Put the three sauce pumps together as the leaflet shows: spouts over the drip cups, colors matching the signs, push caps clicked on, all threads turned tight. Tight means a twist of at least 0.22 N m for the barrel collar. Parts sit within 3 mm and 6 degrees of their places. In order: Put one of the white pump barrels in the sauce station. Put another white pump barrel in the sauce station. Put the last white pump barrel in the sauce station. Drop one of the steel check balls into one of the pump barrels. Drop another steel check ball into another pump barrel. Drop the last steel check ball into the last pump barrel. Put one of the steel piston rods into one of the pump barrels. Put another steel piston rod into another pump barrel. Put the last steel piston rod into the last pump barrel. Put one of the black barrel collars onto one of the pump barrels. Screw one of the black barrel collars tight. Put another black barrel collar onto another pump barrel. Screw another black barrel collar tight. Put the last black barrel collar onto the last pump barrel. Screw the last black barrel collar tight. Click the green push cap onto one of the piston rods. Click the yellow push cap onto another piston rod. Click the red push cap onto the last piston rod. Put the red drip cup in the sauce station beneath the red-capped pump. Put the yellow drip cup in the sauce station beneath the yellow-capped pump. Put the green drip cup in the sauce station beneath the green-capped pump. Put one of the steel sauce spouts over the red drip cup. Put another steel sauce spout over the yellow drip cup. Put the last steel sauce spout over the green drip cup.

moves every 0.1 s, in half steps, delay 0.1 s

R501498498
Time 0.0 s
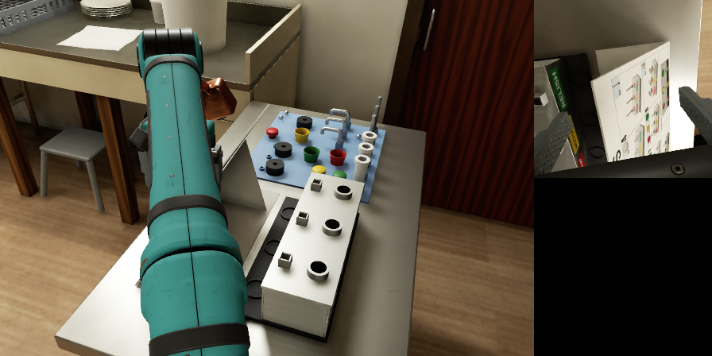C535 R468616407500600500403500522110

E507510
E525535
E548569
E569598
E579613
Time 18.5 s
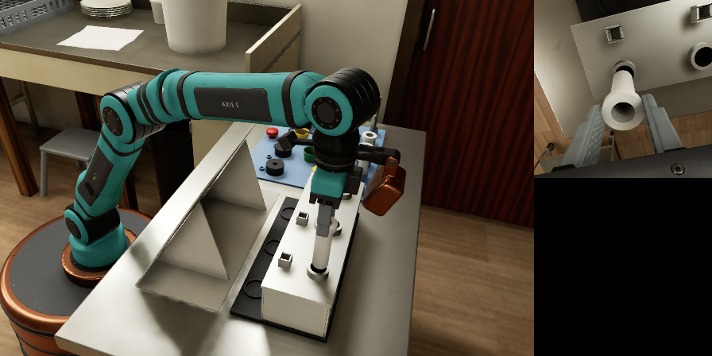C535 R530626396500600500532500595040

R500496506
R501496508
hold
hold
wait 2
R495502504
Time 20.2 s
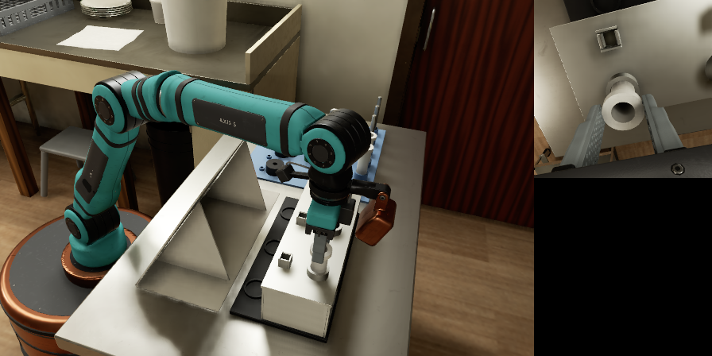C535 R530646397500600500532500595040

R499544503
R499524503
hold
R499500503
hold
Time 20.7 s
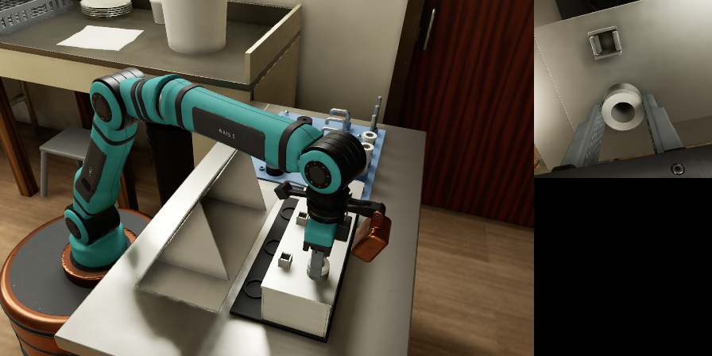C535 R530652397500600500532500595040

hold
R499498503500500500517
hold
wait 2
R499488504
R499476504
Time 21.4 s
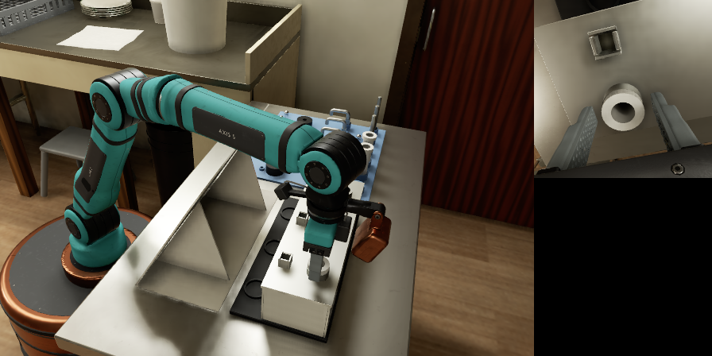C535 R530652397500600500532500595057

R503460516500498500500
R512450536500496500500
R524452566500492500500
R536458596500486500500
R543470616500484500500
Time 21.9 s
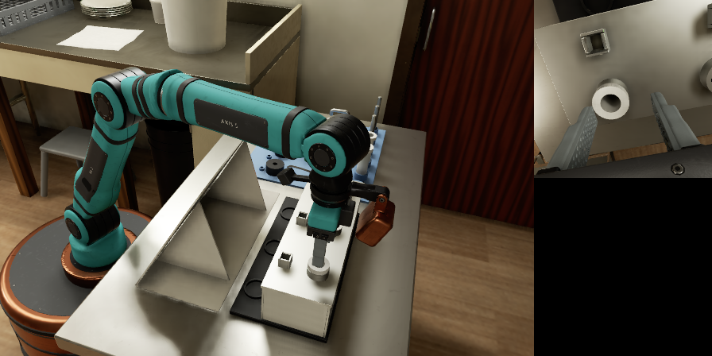C535 R532645404500600500529500596057

R546480628500482500500
R547488630500482500500
R548492632500482500500
R550496631502482500500
R550496631502482500500
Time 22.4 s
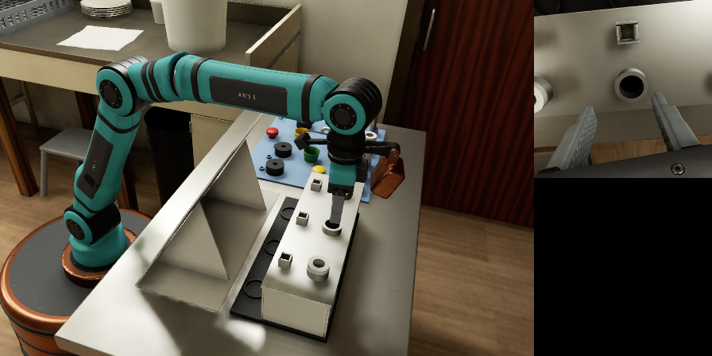C535 R543642430500600500517500599057

R549496632502482500500
R547496633500482500500
R547498632500482500500
R550498631500482498500
R550500630502482498500
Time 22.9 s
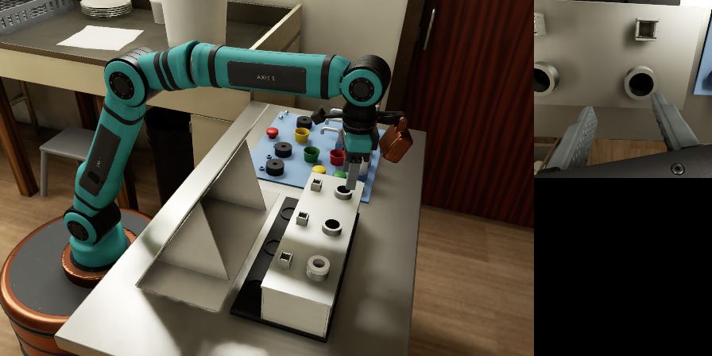C535 R554642460500600500502500600057

R548500629502482500500
R549500630502482500500
R549500630500482500500
R548502629500482500500
R547506629500482500500
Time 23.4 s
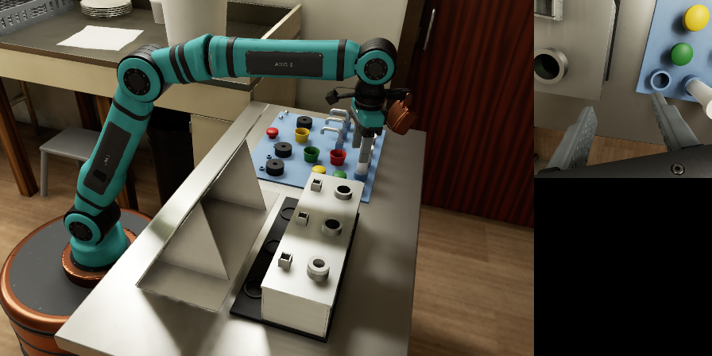C535 R564642485500600500490500599057

R546514626502484498500
R545526622502484498500
R538532602502486498500
R525536572500490500500
R514530540500494500500
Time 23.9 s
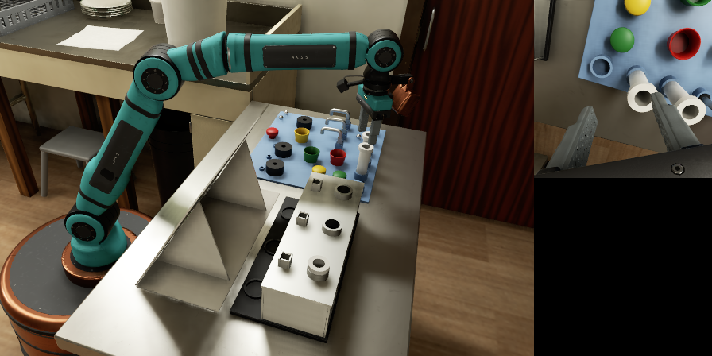C535 R574647510500600500478500598057

hold
hold
hold
R498498500
hold
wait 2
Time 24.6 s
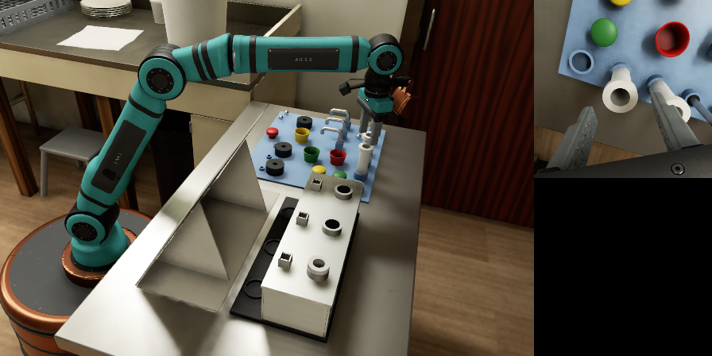C535 R576650514500600500476500597057

R497496497
R495496495
hold
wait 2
R497514497
R497532495
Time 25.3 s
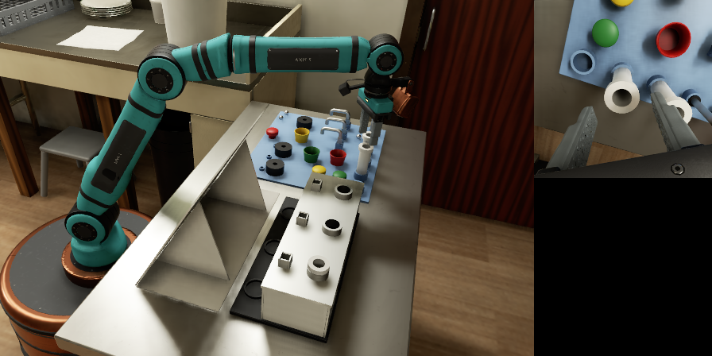C535 R575651513500600500476500597057

R497542495
R499540498
R498526500
hold
hold
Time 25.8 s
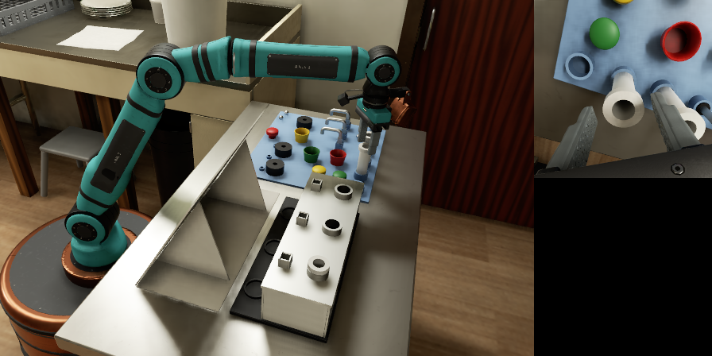C535 R575658513500600500476500597057

R496498499500500500460
R496498499500500500460
R498498500500500500460
R498498500500500500490
R498494500500500500490
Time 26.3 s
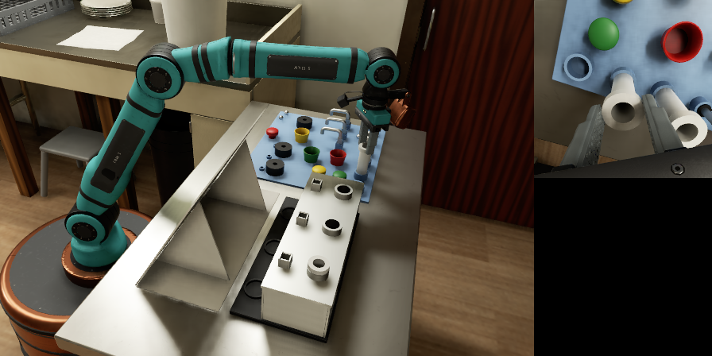C535 R575658513500600500476500597040

R498480500500500498490
R499462498
R497442497
R495428495
R487416476500504500500
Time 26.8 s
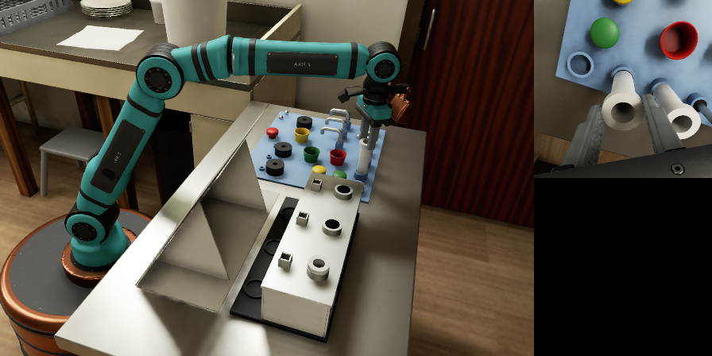C535 R575651513500600500476500597040

R479410452500510500500
R466414420500516500500
R457424398500520500500
R453434387500522500500
R451440380500522500500
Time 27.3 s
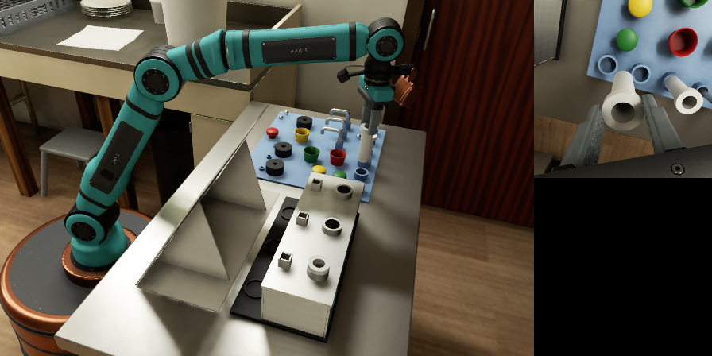C535 R570635499500600500486500599040

R449446377500524500500
R448450375500524500500
R445452374500524500500
R445458375498524502500
R444462375498524502500
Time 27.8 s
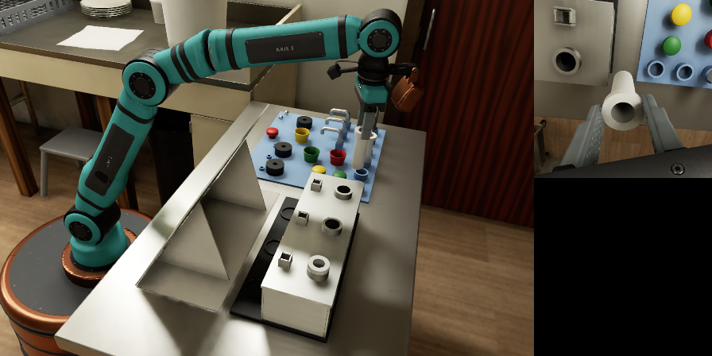C535 R560625473501600501503499600040

R446468374498524500500
R445474372500524500500
R444480372500524500500
R443490371498524502500
R445500376498524502500
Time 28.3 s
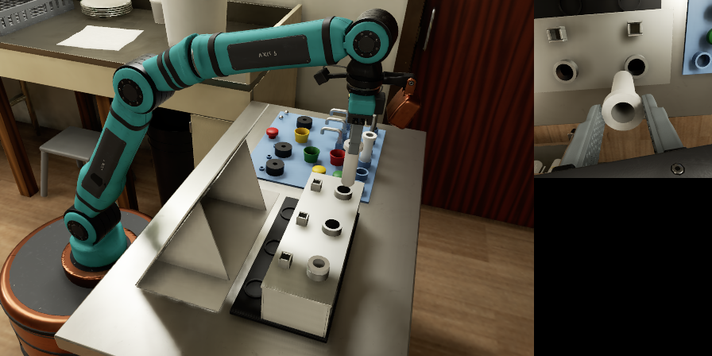C535 R548619446500600501521499598040

R453516394498520500500
R464530421498514501500
R478532454498508501500
R489526480
R494516496
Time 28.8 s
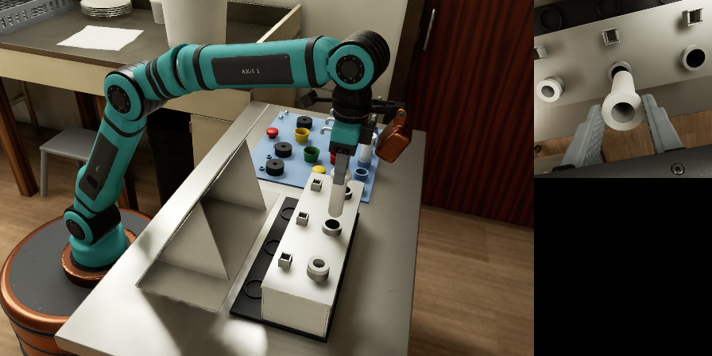C535 R540625427500600500532500595040

R496506501
hold
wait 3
R499496504
R500496506
hold
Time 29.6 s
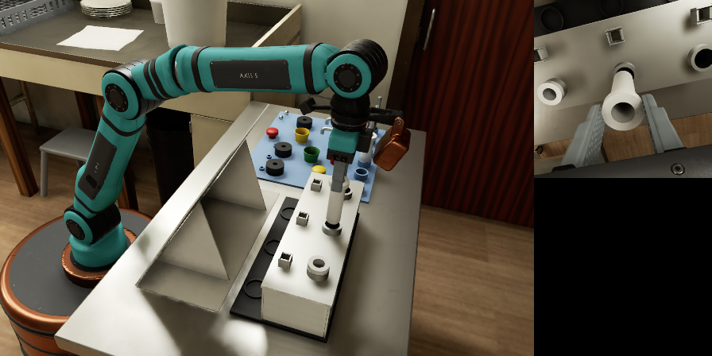C535 R540626427500600500532500595040

hold
hold
R499504503
R499512503
R499520504
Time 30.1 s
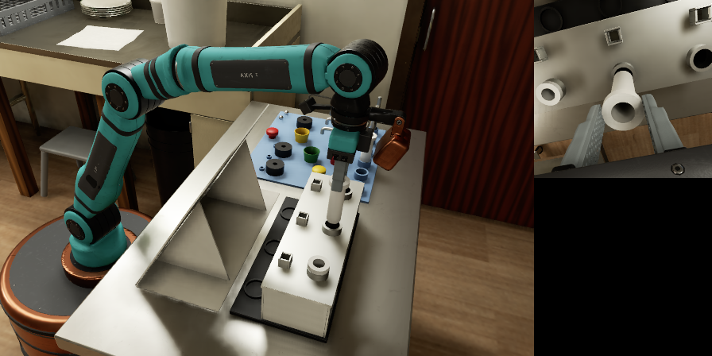C535 R540627427500600500532500595040

R497526503
R497536503
R499548503
R499564503
R499576503
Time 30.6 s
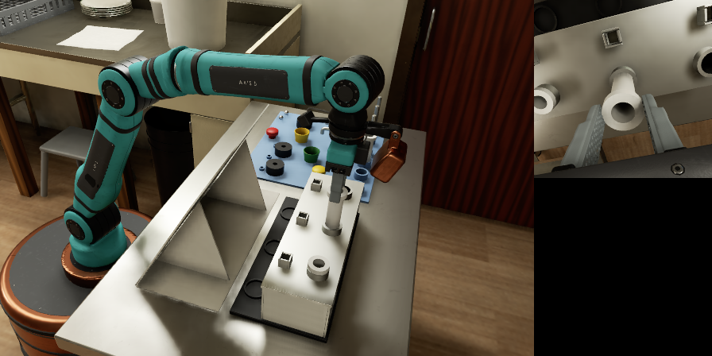C535 R540636427499600500532500595040

R499578503
R497574503
R497560503
R497546503
R499526503
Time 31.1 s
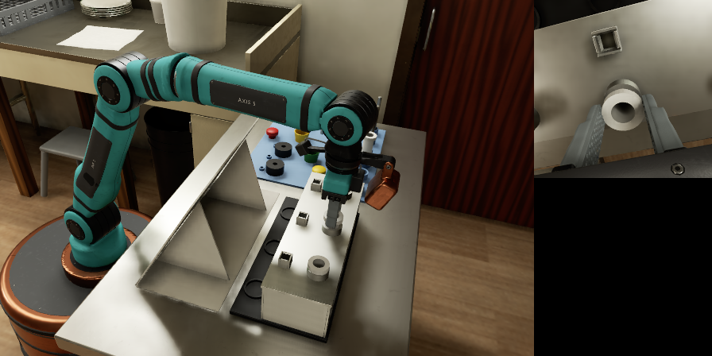C535 R540651428499600500532500595040

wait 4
R498498501
hold
R498500501
hold
hold
R500500500500500500517
hold
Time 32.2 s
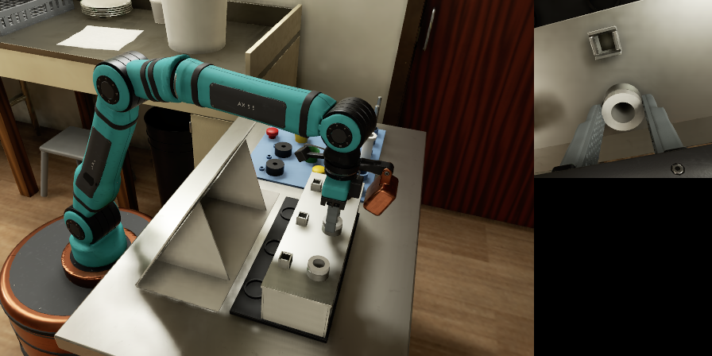C535 R540652427500600500532500595040

hold
hold
R497488503
R498476505
R503462514
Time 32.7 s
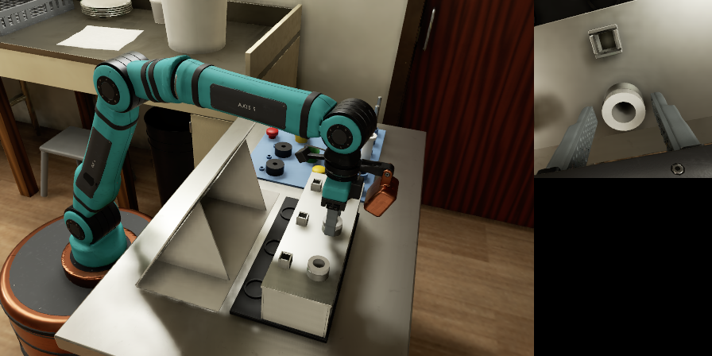C535 R540652427499600500532500595057

R511452532
R523452560
R533460590
R543470612
R547480624
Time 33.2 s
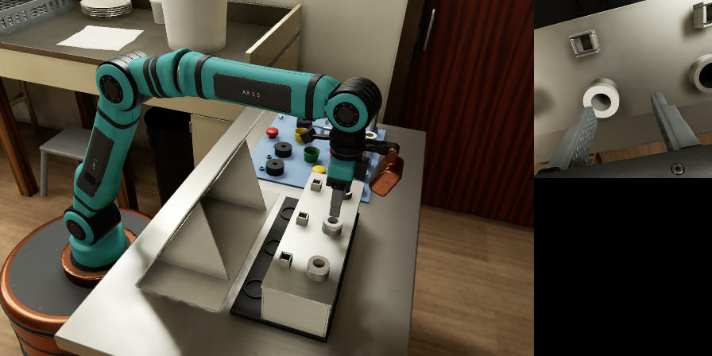C535 R546643440500600500532500595057

R548486627
R548492627
R548494627
R548496627502498499500
R548498627
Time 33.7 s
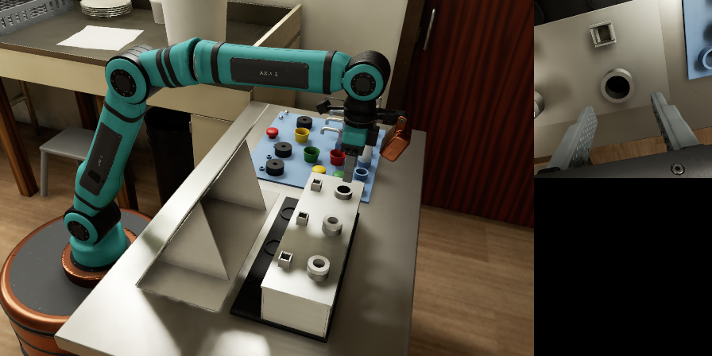C535 R555642464499600500532501595057

R548498627
R549498627
R548498625
R548500625
R548502625
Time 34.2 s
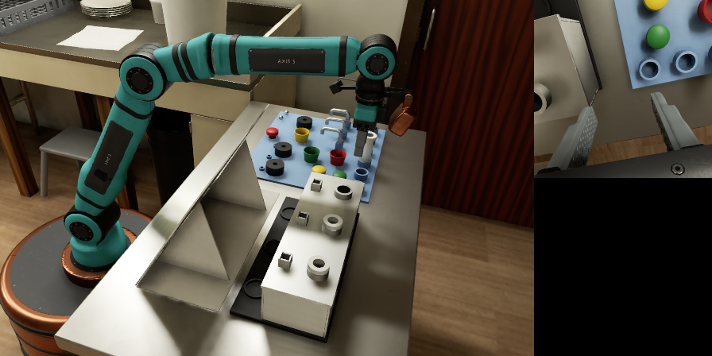C535 R567642494499600500532500595057

R548504625
R548508625
R545514622
R543526616500498500500
R537532597
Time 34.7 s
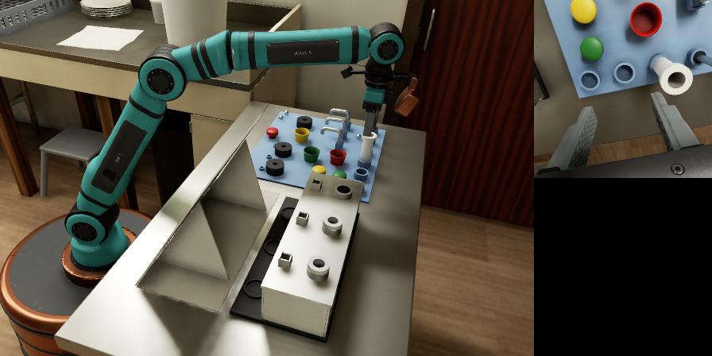C535 R577645520499600500531501595057

R524536568
R512528536501500497500
R503514516
hold
hold
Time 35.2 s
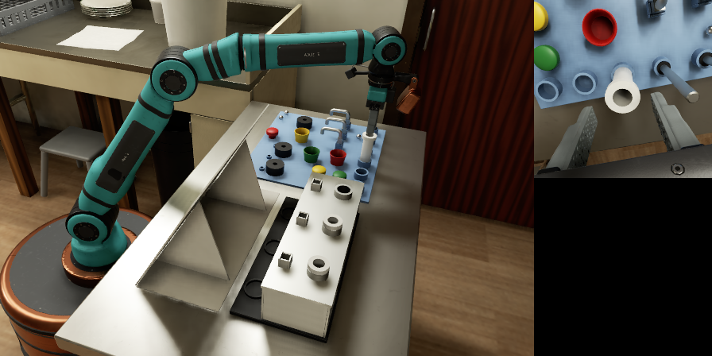C535 R581650529500600500531500595057

hold
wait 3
R497496497
R496496495
hold
hold
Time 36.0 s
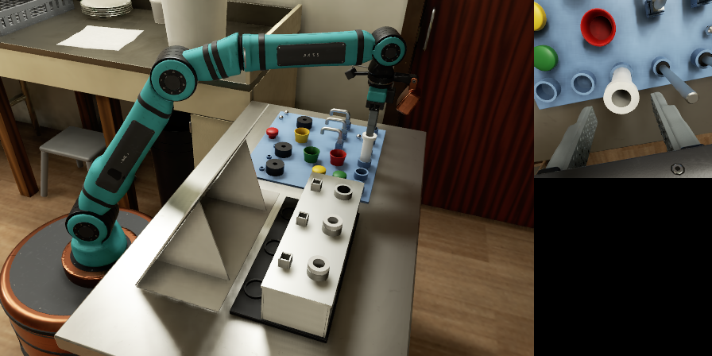C535 R581651529500600500531500595057

hold
R495512497
R495528497
R497540497
R497538499
R497526499
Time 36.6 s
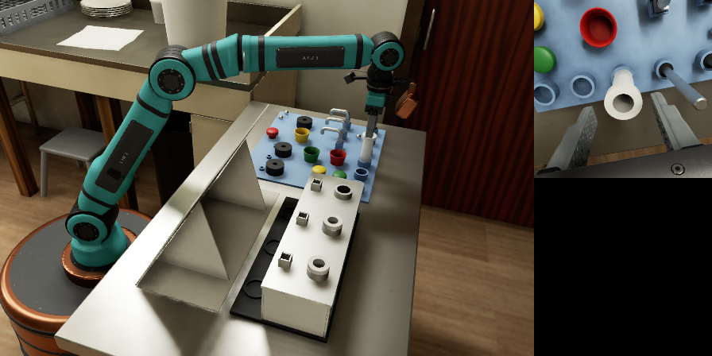C535 R581656529500600500531500595057

hold
hold
R497498499500500500460
R497498499500500500460
R497498499500500500460
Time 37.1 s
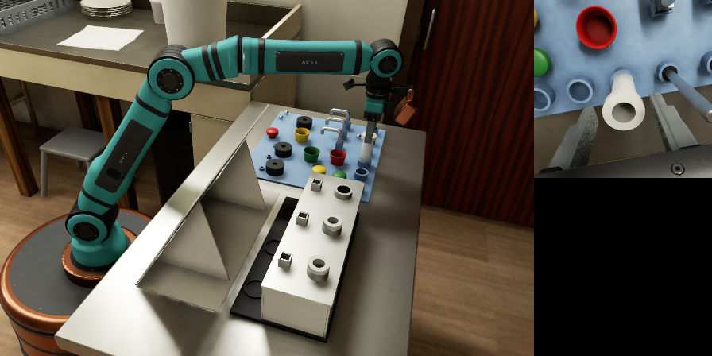C535 R581658529500600500531500595040

R497498499500500500490
R497494499500500500490
R497480499500500500490
R497462499
R497442499
R496428495
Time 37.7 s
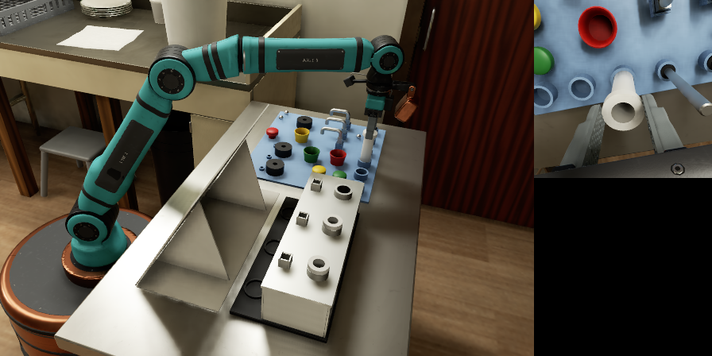C535 R581654529500600500531500595040

R488418477
R478414452
R465420425
R456430405
R452440392
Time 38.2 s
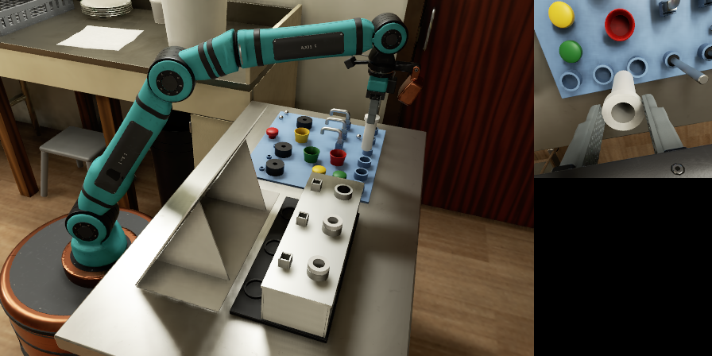C535 R576637518500600500531500595040

R450446386500502500500
R450452384
R447454383
R446456381
R447460381
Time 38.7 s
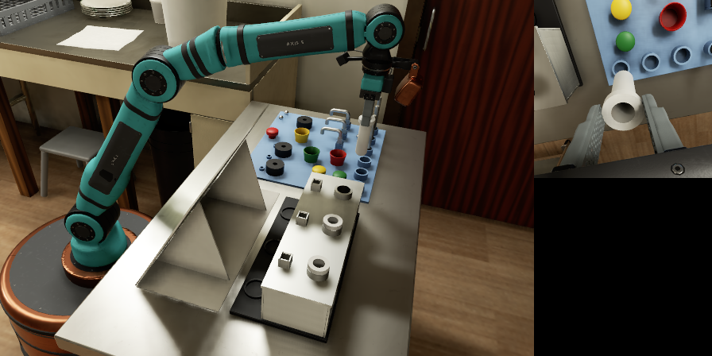C535 R566627494500600500532500595040

R447462381
R447464381
R447470379500502500500
R448480382
R453500398
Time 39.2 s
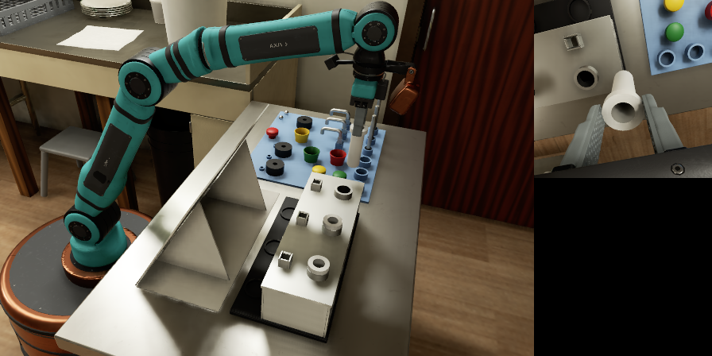C535 R555621468500600501532499595040

R463516422
R477524453
R488522479
R496514495
hold
